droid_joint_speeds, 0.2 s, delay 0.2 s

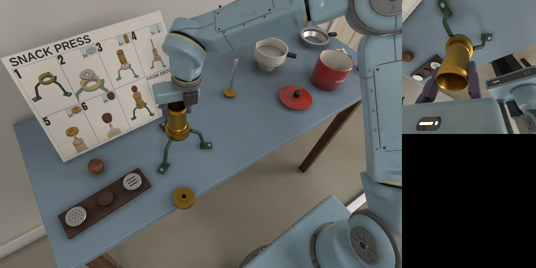R joints 22 40 57 101 -57 71 -133, 544 132 168, 1 0 -100, -32 -95 0, 50. Torso joints 482. Camera 171 380 678, 46 -37 -81, -58 -82 5

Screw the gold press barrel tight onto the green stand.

[-0.25, -0.20, -0.34, 0.08, 0.35, -0.20, 1.77, 0.42, 0.000]
